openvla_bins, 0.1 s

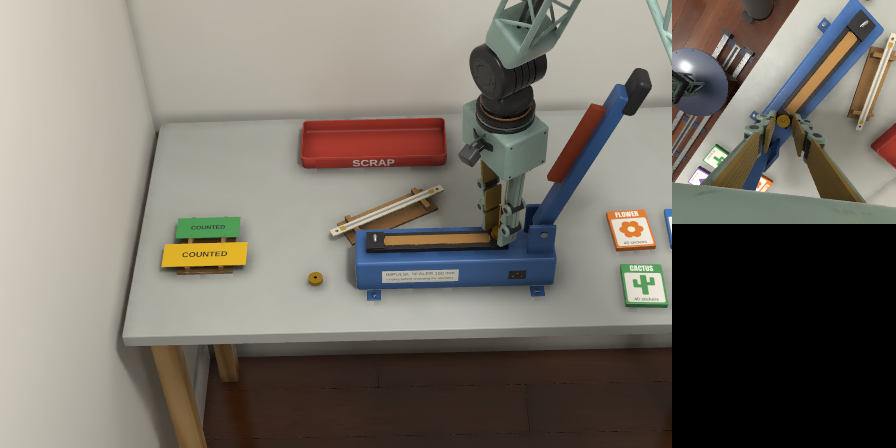R 274 0 1879, 7 69 72, -50 -60 62, 33. Base. Camera 1486, -5 -69 -72

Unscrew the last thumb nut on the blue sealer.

128 129 128 130 149 150 48 128 128 128
